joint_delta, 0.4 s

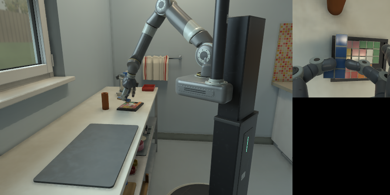R joints 1 43 10 109 -39 11 96, 669 76 89, 35 4 -93, 49 -86 14, 16, tips 0 -22 158, 30 94 176, 0 18 160, -30 94 176. Torso joints 807. Camera -468 965 479, 69 -67 -26, -70 -72 -1

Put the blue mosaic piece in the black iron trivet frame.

R656576602377457637351485t500508495i500500500m500485492r500500500
